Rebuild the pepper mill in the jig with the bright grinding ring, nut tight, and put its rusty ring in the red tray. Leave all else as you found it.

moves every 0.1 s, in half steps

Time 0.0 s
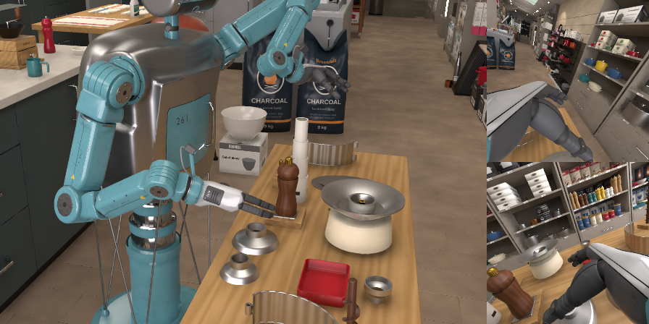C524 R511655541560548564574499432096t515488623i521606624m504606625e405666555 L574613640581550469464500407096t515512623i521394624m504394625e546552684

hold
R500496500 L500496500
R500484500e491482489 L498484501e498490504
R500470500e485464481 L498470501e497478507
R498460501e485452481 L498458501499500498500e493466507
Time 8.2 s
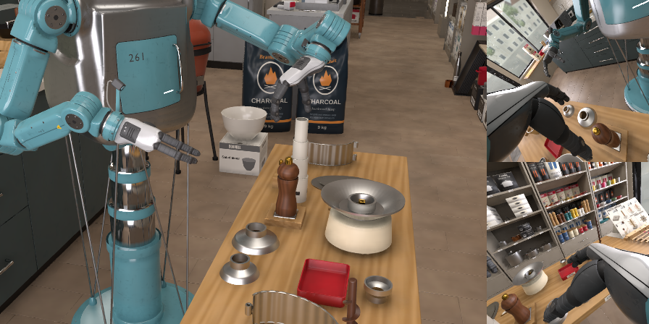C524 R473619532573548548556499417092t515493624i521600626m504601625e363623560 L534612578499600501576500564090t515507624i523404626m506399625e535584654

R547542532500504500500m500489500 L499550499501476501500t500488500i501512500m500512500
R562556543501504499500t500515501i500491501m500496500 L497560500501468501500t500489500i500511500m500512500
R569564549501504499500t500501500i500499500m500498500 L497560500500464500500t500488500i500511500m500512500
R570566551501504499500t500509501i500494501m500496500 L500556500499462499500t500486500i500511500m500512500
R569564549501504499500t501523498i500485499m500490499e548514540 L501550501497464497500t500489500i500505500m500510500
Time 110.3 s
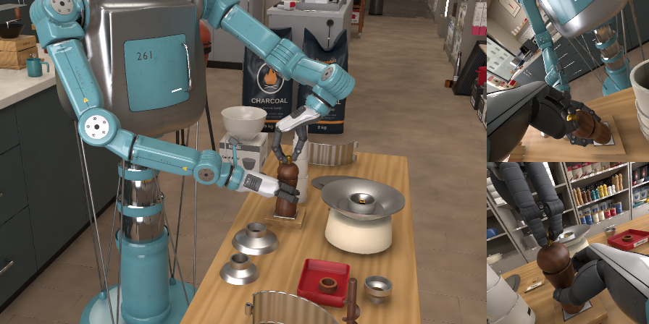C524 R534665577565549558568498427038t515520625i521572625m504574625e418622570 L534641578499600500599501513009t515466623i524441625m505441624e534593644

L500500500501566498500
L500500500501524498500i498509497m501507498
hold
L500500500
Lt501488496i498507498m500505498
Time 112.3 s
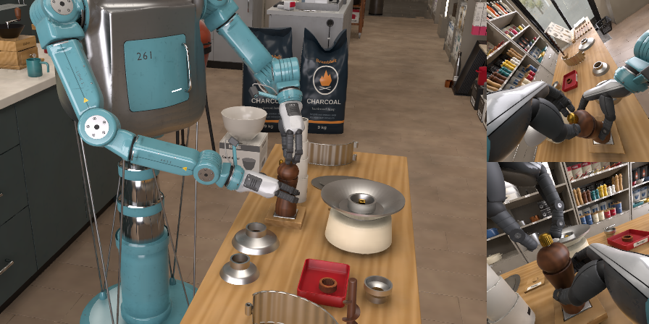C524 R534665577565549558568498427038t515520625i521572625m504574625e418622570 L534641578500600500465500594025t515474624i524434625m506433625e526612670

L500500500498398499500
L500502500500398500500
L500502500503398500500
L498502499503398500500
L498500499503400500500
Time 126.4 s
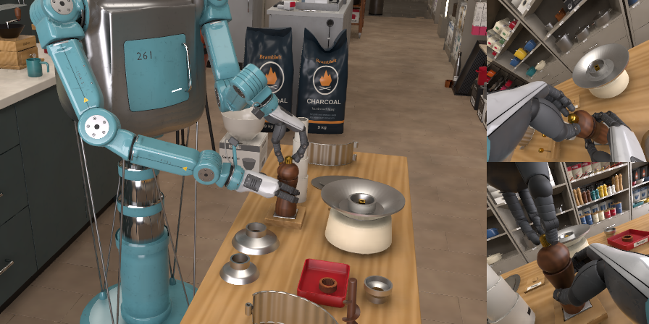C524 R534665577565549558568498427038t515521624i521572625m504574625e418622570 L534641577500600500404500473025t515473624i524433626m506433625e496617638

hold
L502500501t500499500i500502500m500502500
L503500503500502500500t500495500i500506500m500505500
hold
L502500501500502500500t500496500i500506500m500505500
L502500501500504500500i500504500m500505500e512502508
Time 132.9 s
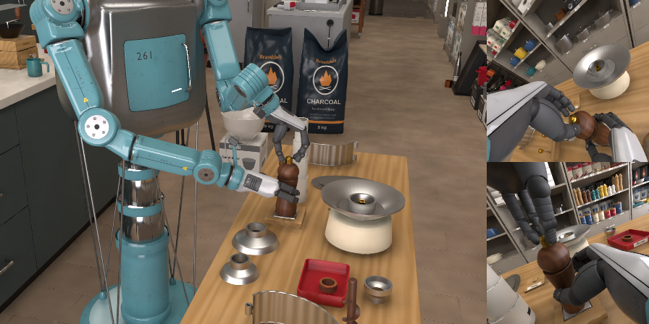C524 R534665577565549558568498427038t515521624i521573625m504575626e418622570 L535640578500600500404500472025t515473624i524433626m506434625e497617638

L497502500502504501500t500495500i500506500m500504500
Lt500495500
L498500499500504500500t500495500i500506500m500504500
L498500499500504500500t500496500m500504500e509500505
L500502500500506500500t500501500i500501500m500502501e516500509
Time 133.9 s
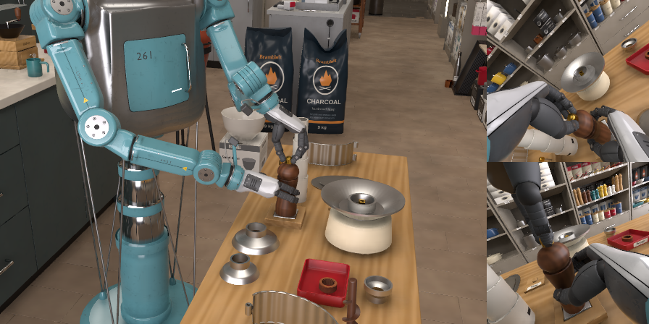C524 R534665577565549558568498427038t515521624i521573625m504575626e418622570 L534641577500600501401500514011t516466624i524441625m506440624e507619649

L502500501500600500500t501485495i498508497m500506498
L500500500500600503500t501484494i498509496e561486576
L500500500500602503500t501483494m499507497
L500500500499602502500i498510497
L500498500499602502500i498509497
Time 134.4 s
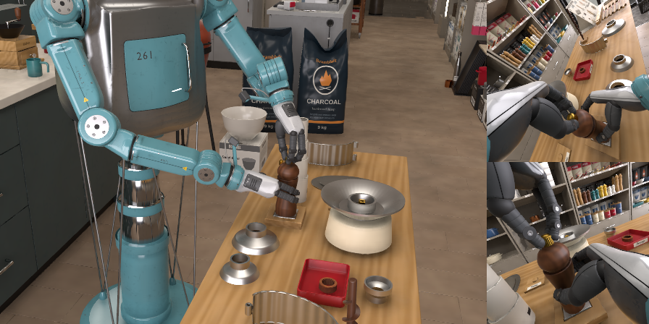C524 R534665577565549558568498427038t515521624i521573625m504575626e418621570 L534641578501600501453499588010t516466623i524441625m506441624e522615668

L500498500499600502500
L501500498499600502500
L501500498499600502500
L501498498499600502500
L500498500500600503500
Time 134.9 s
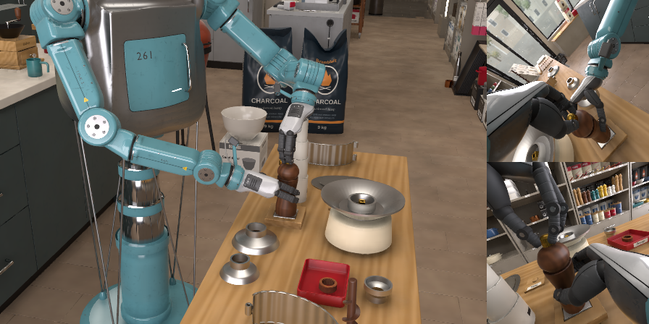C524 R534665577565549558568498427038t515521624i521573625m504575626e418622570 L534641578501600500543500590010t516466623i523441625m505441624e534603667

L498498499500602500500
L498498499500602500500t500484494m500506498
L498498499500600500500
Rt502520495m500492498 L498500499500600500500
L498498499500594500500
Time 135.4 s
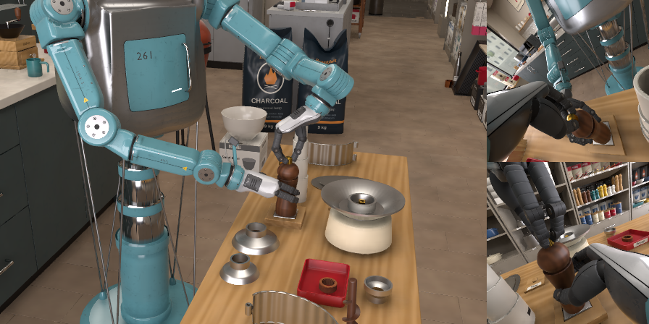C524 R534665577565549558568498427038t515521624i521573625m504575626e418622570 L534641578500600499598500519010t516466623i523441625m505441624e534592644

L498498499501560498500
L498498499501522498500
hold
hold
Lt499484494
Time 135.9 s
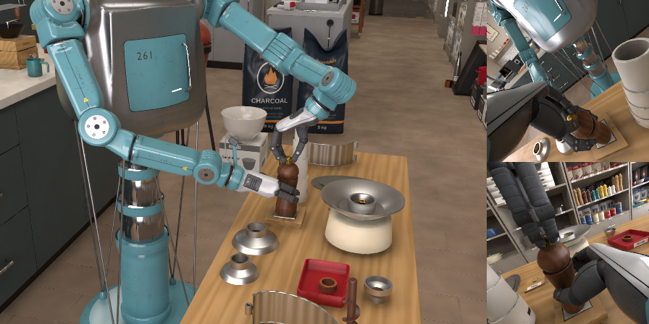C524 R534665577565549558568498427038t515521624i521573625m504574626e418622570 L534641578499600500600500493010t516466623i523441625m505441624e531587636

Lt499488496i499507498m500504498
Lt500497499i500502499m500501499
L500500500500498500500t500501500i500499500m500499500
L500500500500490500500t500501500i500498500m500499500
L500498500500474500500t500501500i500498500m500498500
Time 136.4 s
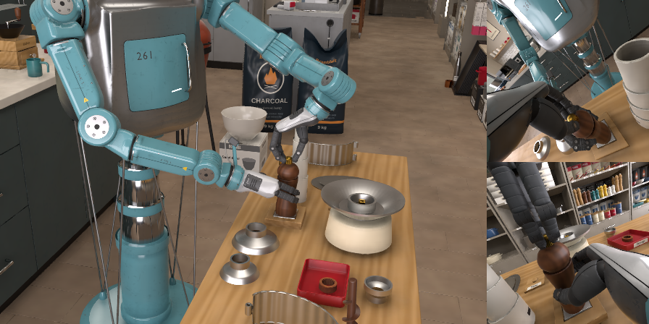C524 R534665577565549558568498427038t515521624i521573625m504574626e418622570 L534641577500600500600500496013t516468624i524440625m505440624e531588636

L500500500500442500500t500501500i500497500m500497500
L499502502500414500500t500503500i500496500m500496500
L500502503500402500500t500503499
L502500501500398500500
L500500500499398502500t500501500i500498500m500498500
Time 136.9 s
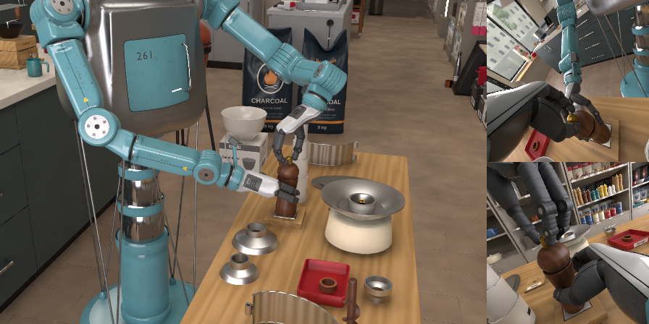C524 R534665577565549558568498427038t515521624i521573625m504574626e418621570 L534641577501600501576499565021t515472623i524435625m505436624e535599658

L500500500497398500500t500501501m501498501
L499500502498398499500
L497500500499398502500i500499500
L498500499499400502500
L500500497499400502500e454546495
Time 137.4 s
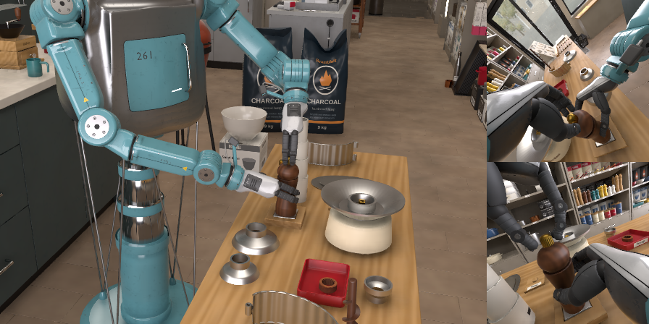C524 R534665577565549558568498427038t515521624i521573625m504574626e418621570 L534641578501600501492500600024t515473624i524434625m506434625e531608672

L501500498500398500500
L500502500500396500500
L500500500501396498500
L500502500501398498500
L498502499501398498500
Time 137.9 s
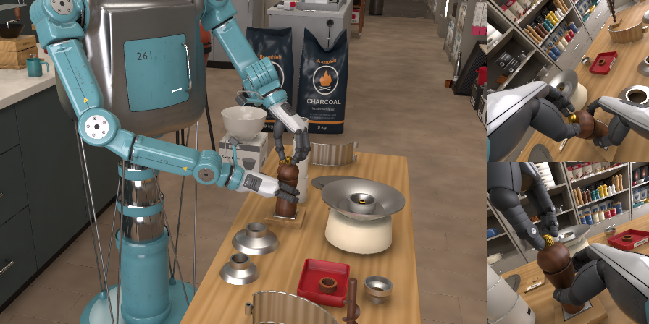C524 R534665577565549558568498427038t515521624i521573625m504574626e418622570 L535641577500600499414500552024t515473624i524433625m506434625e515618659

L497502500503400500500e446498415
L498500499503406500500
L500498497503414500500e418494414
L497500500503440500500e417498434
L493504502504474501500
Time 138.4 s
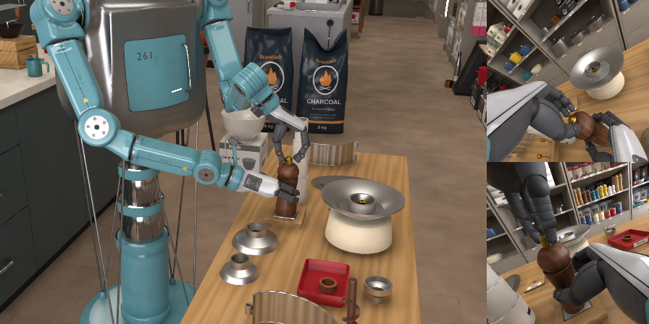C524 R534665577565549558568498427038t515521624i521573625m504574626e418622570 L535641577500600499403500475024t515473624i524433625m506434625e498618639

hold
hold
hold
hold
hold
L500502500t500495500i500504500m500505500
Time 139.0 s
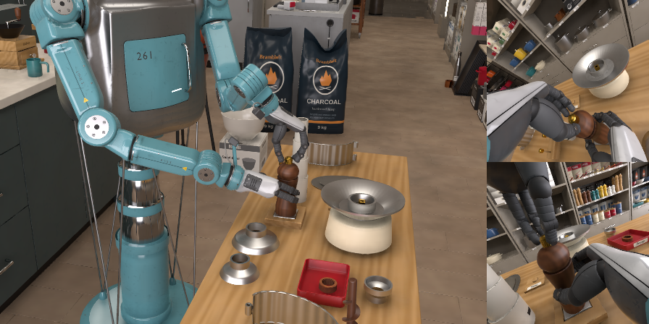C524 R534665577565549558568498427038t515521624i521573625m504574626e418622570 L534641577500600501404500473024t515473624i524433625m506434625e497617638

L500502500498502499500
Lt500495500i500504500m500505500
L499502502500502500500t500496500i500505500m500505500
L500502500500504500500t500501500e513500506
L500500500500508500500t500496499i500501500m500502499e519500511
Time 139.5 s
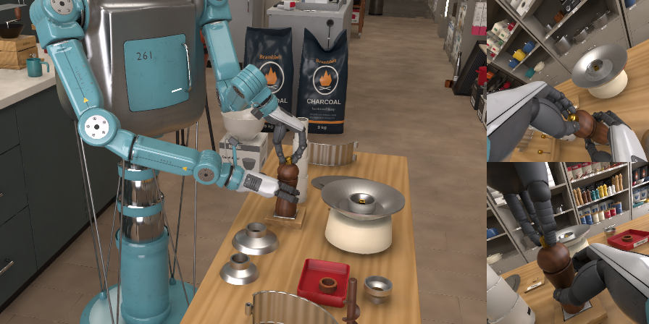C524 R534665577565549558568498427038t515521624i521573625m504574626e418622570 L534641577501600500403501475014t515469625i524439625m507440626e498618639

L500500500500514500500t501488496i499503498m500504497e522500514
L500500500500524500500t502481493i499506497m499507496
L500500500499552502500t501481493i499507497
L500500500500582503500i499508498m499508497
Rt500519495m501491497 L502500501500598500500t501484495e560508580
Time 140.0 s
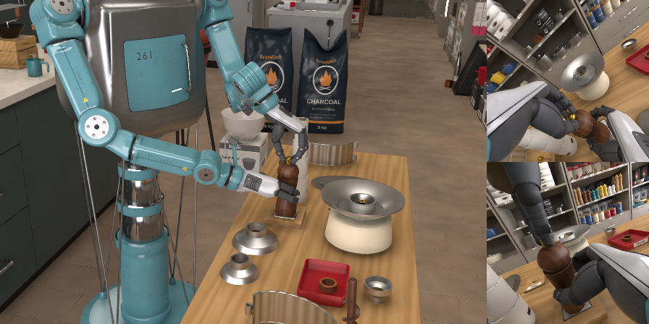C524 R534665577565549558568498427038t515521624i521573625m504574626e418622570 L534641577500600500401500514010t516465623i524439625m506441625e504620649

L501500498500602500500e573494584
L500500500500602500500i498508497
L500500500499600502500
L500500500500600503500
L500500500500600503500
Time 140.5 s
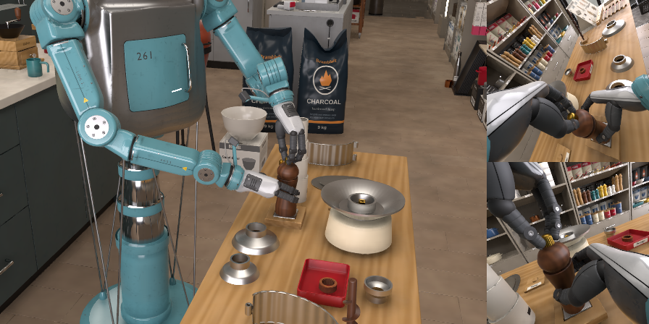C524 R534665577565549558568498427038t515521624i521572625m505574625e418622570 L534641578501600501453500588010t517465624i524440625m505441625e522616668

L500500500499600502500t499484494
L500500500499600502500
L498500499500600503500
L500500497500600503500
L498500499499600502500
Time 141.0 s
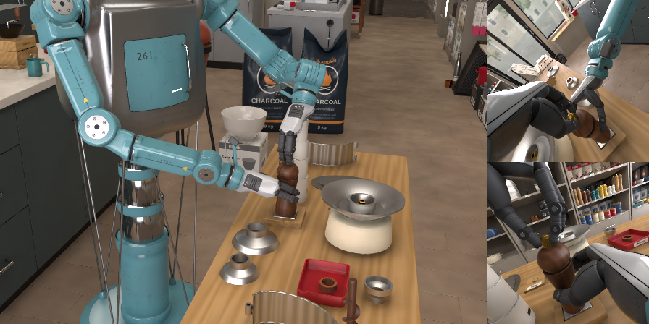C524 R534665577565549558568498427038t515521624i521572625m505574625e418622570 L534641578500600501543499590010t516466624i524440625m505441625e534604666

L498500499500602500500
L497500500500602500500
L498500499500602500500
L498500499500600500500
L499498502501594498500
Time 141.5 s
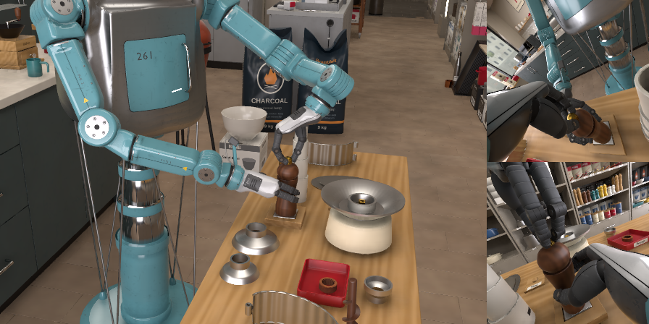C524 R534665577565549558568498427038t515520624i521572625m505574625e418622570 L534641577500600499598501519010t516465624i524440625m505442625e534592643

L499498502501560498500t498484494
hold
hold
hold
Rt502520495m500492498
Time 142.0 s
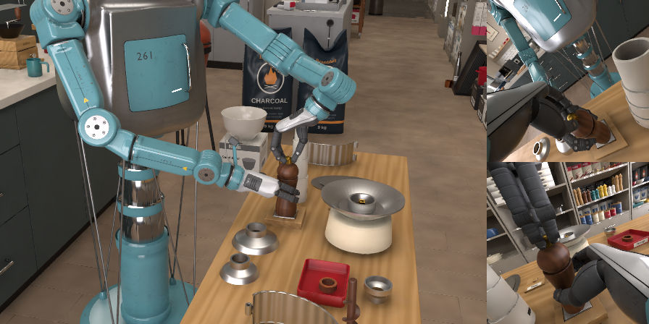C524 R534665577565549558568498427038t515520624i521572625m505574625e418622570 L534641578500600500600500493010t515465624i524440625m505441625e531588635

Lt499489496i499506498m500505497
Lt500497499i500502499m500502499
L500500500500498500500t500501500i500499500m500499500
L500500500500490500500t500501500i500498500m500499500
L499500502500474500500t500501500i500498500m500498500
